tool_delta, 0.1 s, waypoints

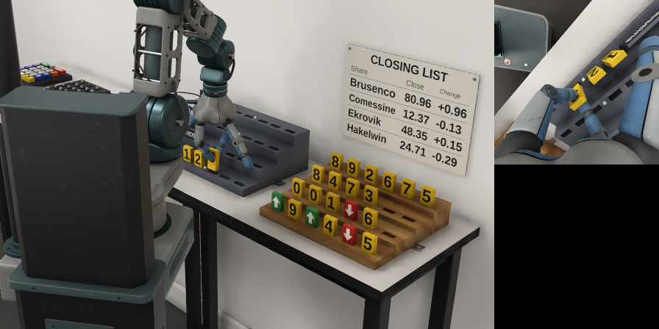R -80 729 1678, -4 100 4, 71 0 70, 8, tips 0 -12 157, 124 0 138, 0 15 159, -124 0 138. Base. Camera 764, 0 41 91, 100 -1 0

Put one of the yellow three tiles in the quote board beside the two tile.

R499500504494500500492t500505498i500500500m500493497r500500500 B500500500
